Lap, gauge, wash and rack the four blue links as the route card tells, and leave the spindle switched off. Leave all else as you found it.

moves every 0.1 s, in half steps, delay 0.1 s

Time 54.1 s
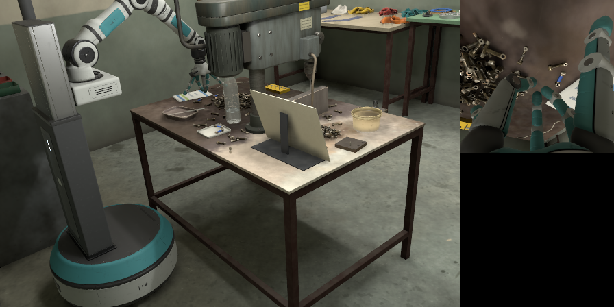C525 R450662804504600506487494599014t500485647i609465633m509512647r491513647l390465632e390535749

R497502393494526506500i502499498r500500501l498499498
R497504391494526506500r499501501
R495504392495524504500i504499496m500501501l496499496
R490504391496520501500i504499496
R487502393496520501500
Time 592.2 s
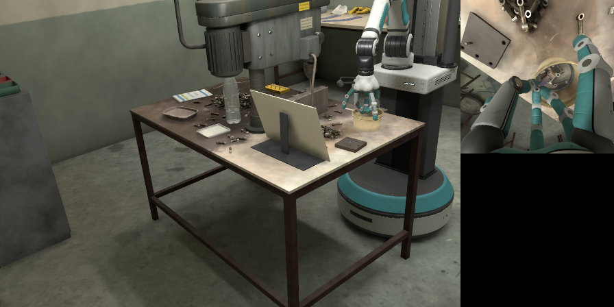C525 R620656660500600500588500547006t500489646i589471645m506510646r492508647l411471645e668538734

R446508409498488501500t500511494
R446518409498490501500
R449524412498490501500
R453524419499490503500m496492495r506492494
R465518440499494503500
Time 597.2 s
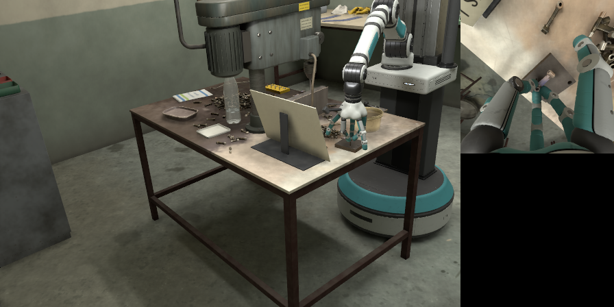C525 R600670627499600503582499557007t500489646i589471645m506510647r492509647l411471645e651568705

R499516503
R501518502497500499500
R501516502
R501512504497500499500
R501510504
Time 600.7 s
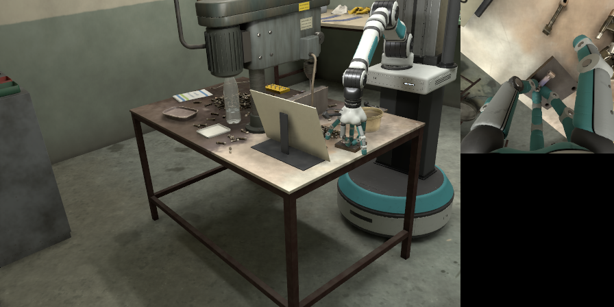C525 R599674627497600504582500557007t500489646i589471645m507510647r492509647l411471645e650570704

R506496500520500523500t501507496m497495497r503495497
R504498501521500525500t501507496i500499500
R504498499520500523500t501507496i501499500m497496497l499500500
R502500499513500514500t501507496
R501498502507500508500t501507496i502500499l498499499
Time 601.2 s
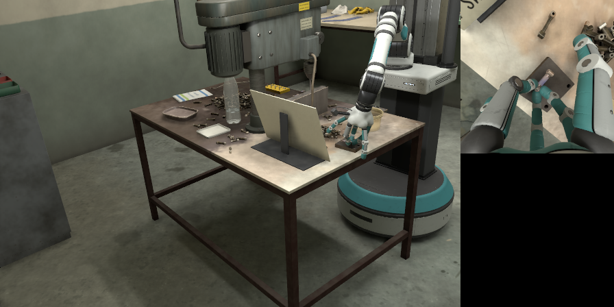C525 R600674627478595522581506558008t500489646i590471645m507510647r492509647l410471645e655574698

Rt501506497r502496498
R501498502t501506497i502500499l498499499
Rt501506497r503496498
hold
hold
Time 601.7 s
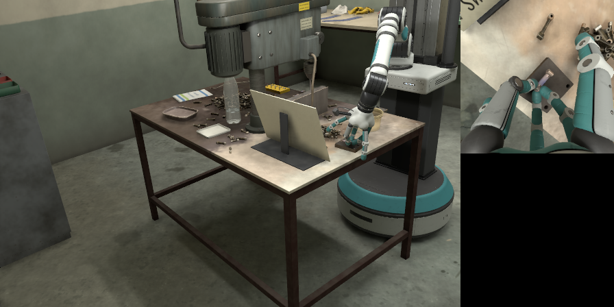C525 R600674627475594524581506558008t500488646i592470644m506510647r492509647l408470644e656575697

hold
hold
hold
hold
hold
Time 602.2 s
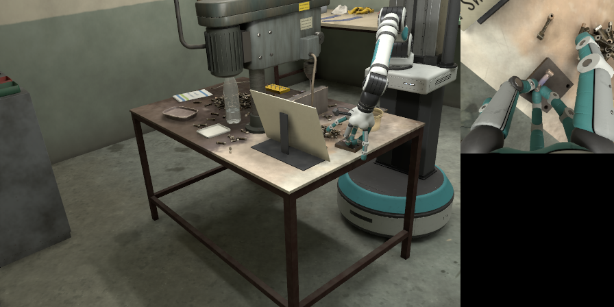C525 R600674627475594524581506558008t500488646i593470643m507510647r492509647l407470643e656575697

hold
hold
hold
hold
hold
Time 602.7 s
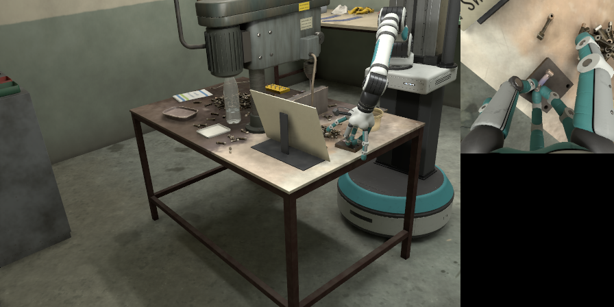C525 R600674627475594524581506558008t500488646i593470643m507510647r492509647l407470643e656575697

Rt501507496i501499500m497497498l499500500
hold
hold
hold
hold
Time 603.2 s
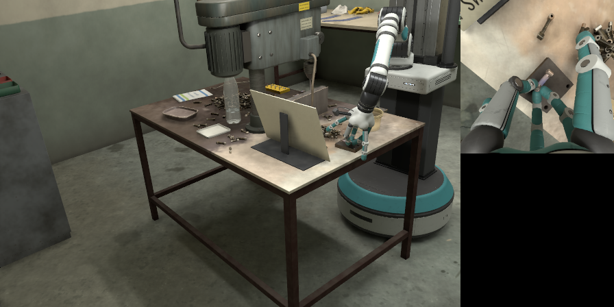C525 R600674627475594524581506558008t500489646i594469643m507510647r492509647l406470643e656575697

Rt501506497i501500499r503495497l500500499
hold
hold
Rt501506497i499500500
hold
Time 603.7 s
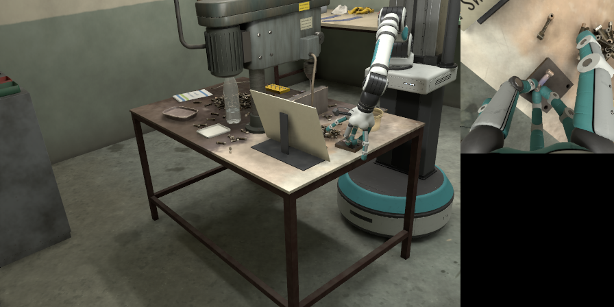C525 R600674627476594524581506558008t500488646i594470643m507510647r493509647l407470643e656575697

hold
Rt501505497i501500500m498497498r502496498
Ri503499498r502497498l497499499
Ri504499498l496499498
Rt501504498i504499498m498498499l496499498
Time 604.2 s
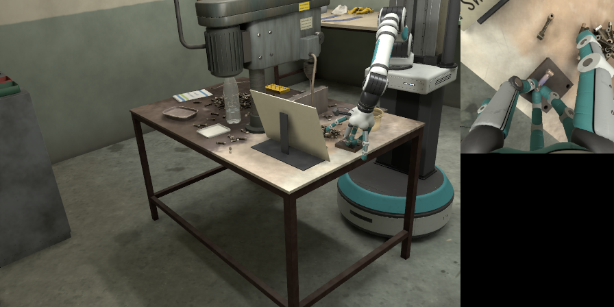C525 R600674627475594524581506558008t500488646i595469642m507510647r492509647l405469642e656575697

Rt501504498i503499498
hold
hold
Ri502499499l499499499
hold
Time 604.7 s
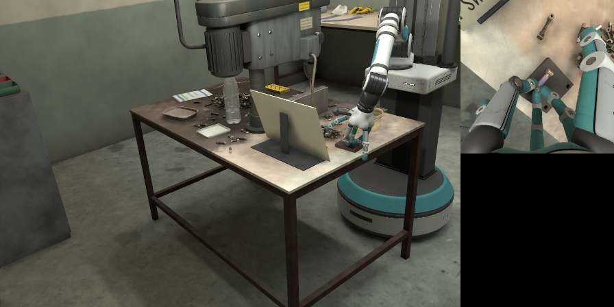C525 R600674627475594524581506558008t500488647i598468640m507510647r492509647l402468640e656575697

hold
hold
hold
hold
hold
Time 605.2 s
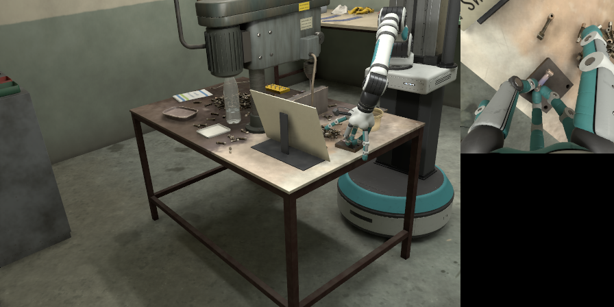C525 R600674627475594524581506558008t500488647i600467639m507510647r492509647l401468640e656575697

hold
hold
hold
hold
hold
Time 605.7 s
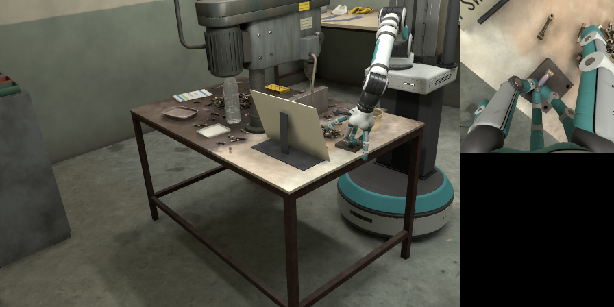C525 R600674627475594524581506558008t500488647i600467639m507510647r492509647l401468640e656575697

hold
hold
hold
hold
hold
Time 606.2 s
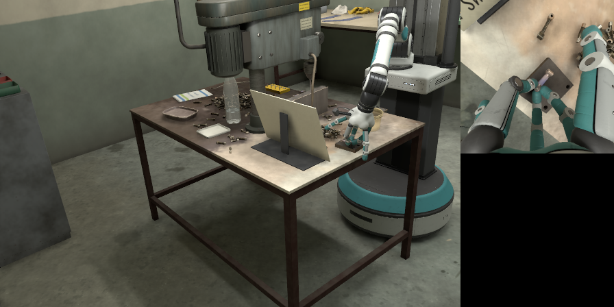C525 R600674627475594524581506558008t500488647i600467639m507510647r492509647l401468640e656575697

hold
hold
hold
hold
hold
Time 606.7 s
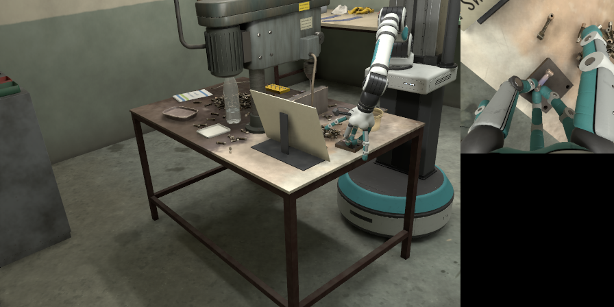C525 R600674627475594524581506558008t500488647i600467639m507510647r492509647l401468640e656575697

hold
hold
hold
hold
hold
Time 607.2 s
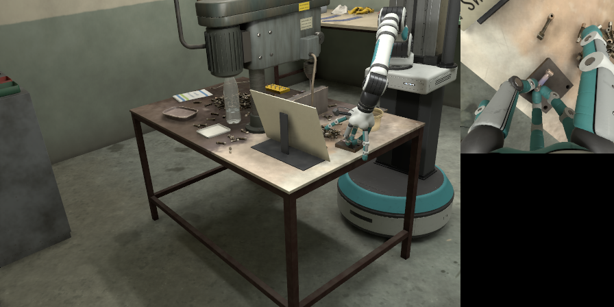C525 R600674627475594524581506558008t500488647i600467639m507510647r492509647l401468640e656575697

hold
Rt501504498m497497498r502497499l499500500
hold
hold
R501498502503500503500
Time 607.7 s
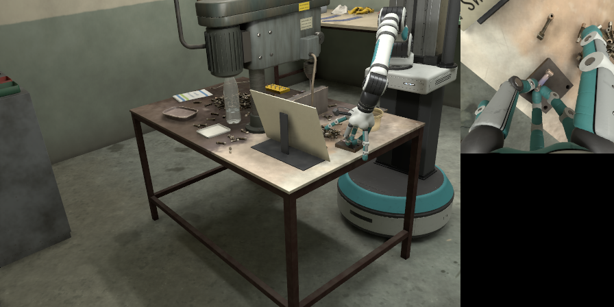C525 R600674627475594524581506558008t500488647i600467639m507510647r492509647l400467639e656575697

R501498502507500508500t501505498i498501501r502497498l502501501
R503500501510500511500
R503500501508500512500t501505497i498501501l502501501
R501496502501500504500t501505497
R499492503494500494500t501505497i499500501r502496498l501500501
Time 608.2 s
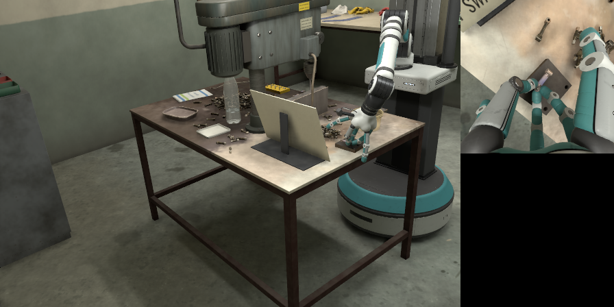C525 R600674627469590530581509558008t500488647i598468640m506510647r492509647l402468640e658578694

R499488504493500492500t501505497i498500501l502500501
R499482504496500495500t501506497m497496497r503496497
R499484503497500497500t501506497i497501501l503501501
R499486503t501506497i498501501r504496497l502501501
R501492504500500500500t501506497i498501501l502501501
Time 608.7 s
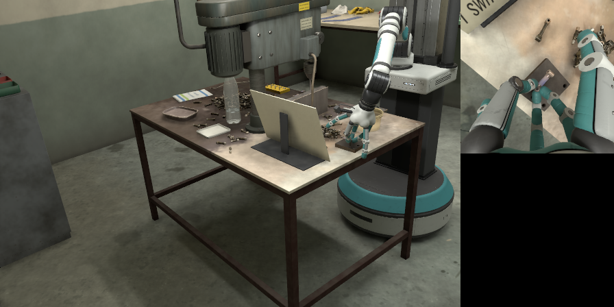C525 R600671627473593526581507558008t500489646i595469642m506510647r492509647l405469642e657575697

Rt501506497i498501501l502501501
R501498502
Rt501506496i498501501m497495497r503495497l502501501
Rt501506496i498501501l502501501
Rt501506496i498501502r504495497
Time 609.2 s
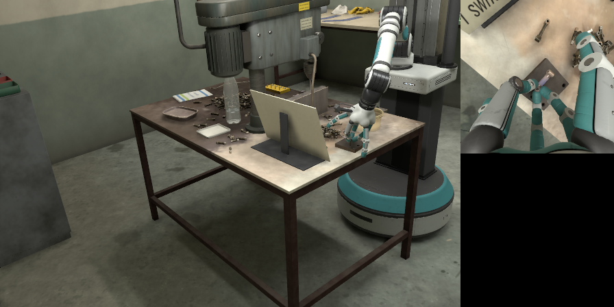C525 R600670627473593526581507558008t500489646i592470643m506511647r492509647l408470643e657575697

Rt501506497i498501502l502501501
hold
hold
hold
Rt501506497i499500500l501500501
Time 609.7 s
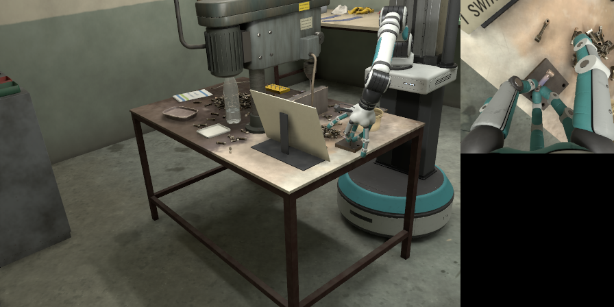C525 R600670627473593526581507558008t500489646i590471645m506510647r492509647l410471644e657575697

hold
hold
hold
R499498503496500493500
R497498503490500484500t501509495m496493496r505493496
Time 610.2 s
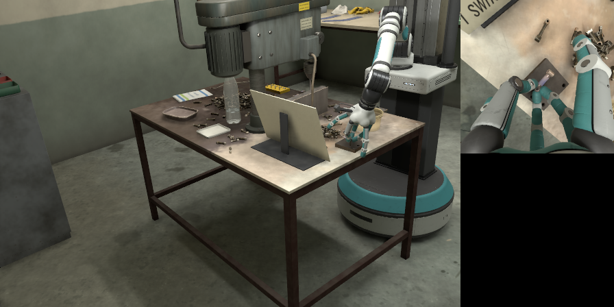C525 R600671627474593526581507558008t500489646i589471645m506510647r492509647l410471645e657575697

R496496506484502478500t501510494m495492495r506492495
R497498503481502475500t501510494
R497502503485500480500t501510494
R497508503491500486500t501510494
R499512504496500493500t501510494r506491494
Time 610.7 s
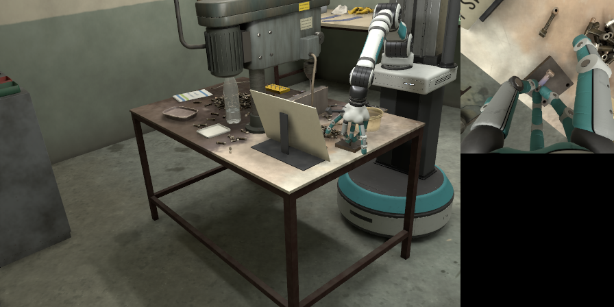C525 R599671627492599513582499557007t500489646i589471645m506510647r493509647l410471645e652572701

R499514504495500498500
R501514504492500496500
R499512504490500495500
R499508503
R499506503497500499500
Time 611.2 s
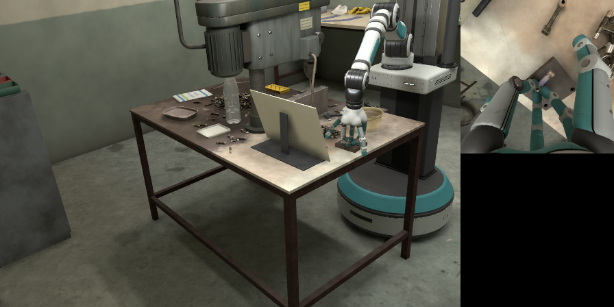C525 R599675627497600507582499557007t500489646i589471645m506510646r493509646l410471645e650571702

R501506502
Rt501510494r504492495l501500500
hold
hold
Rt501510494
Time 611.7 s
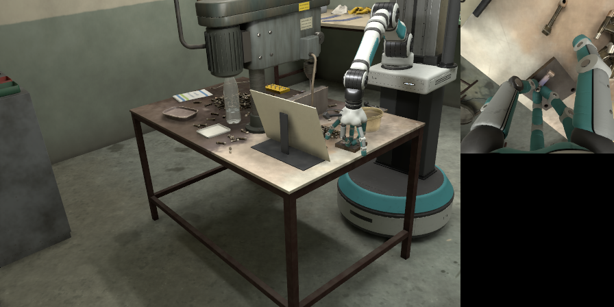C525 R599675627497600506582499557007t500489646i589471645m506510646r494509646l411471645e650571703

Rt501510494
Rt501510495
Rt501510495
Rt501510495r503491496
Rt501510494m494492495
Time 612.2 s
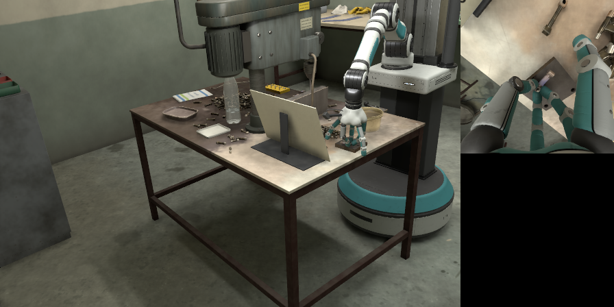C525 R599675627497600506582499557007t500489646i589471645m506510647r494509646l411471645e650571703

Rt502510494
Rt502510494
Rt502510494
Rt502510494
Rt502510494
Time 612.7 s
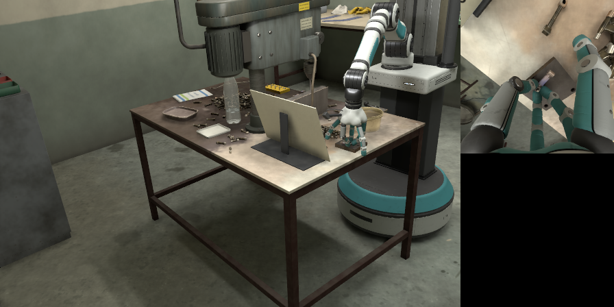C525 R599675627497600506582499557007t500489646i589471645m506510647r493509646l411471645e650571703

Rt502510494
Rt502510494
Rt502510494
Rt502510494
Rt502510494
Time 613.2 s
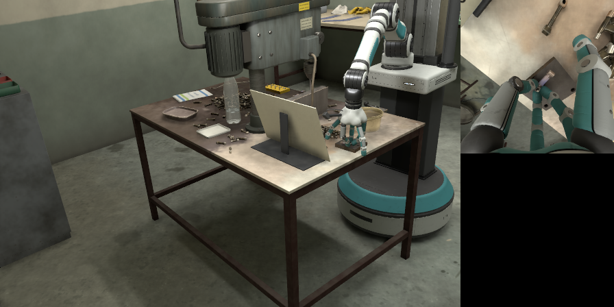C525 R599675627497600506582499557007t500489646i589471645m506510647r493509646l411471645e650571703

Rt502510494
Rt502510494
Rt502510494r502491496
Rt501508496m496494496r502493497
Rt500503499m499498499r501498499
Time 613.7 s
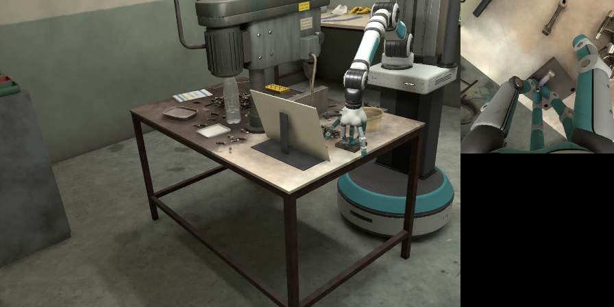C525 R599675627497600506582499557007t500489646i589471645m506510647r493509646l411471645e650571703

Rt500499500m500501500r500501500
hold
Rt500499500m500501500r499501500
Rt500498500m501501500
Rt500496500m502503500r497503500
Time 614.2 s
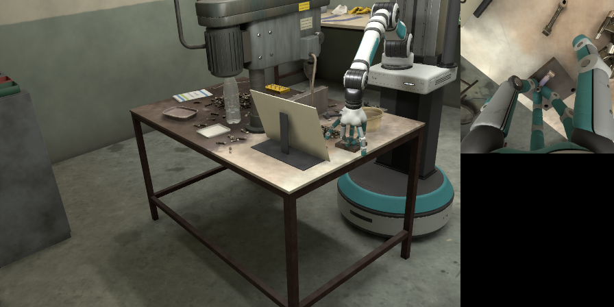C525 R599675627497600506582499557009t500488646i589471645m507511647r493510646l411471645e650571703

Rt500495500m503504500r497504500
Rt500495501r496504501
Rt500495502m503504501r496504502
Rt500495502
Rt500495502r497504502
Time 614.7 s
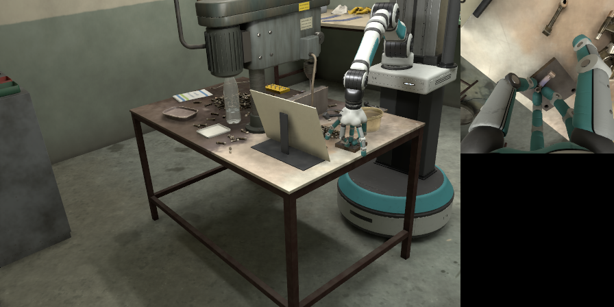C525 R599675627497600506582499557015t500485645i589471645m509514646r491512645l411471645e650571702

R501504504500500500500t500495502
Rt500499501i523492485m500499500r499502501l476492485
Rt500503499i519494488m498496498r501498499l480494488
Rt500507497i508497495m496494497r503496498l491497495
Rt500506497i495502504l506502504
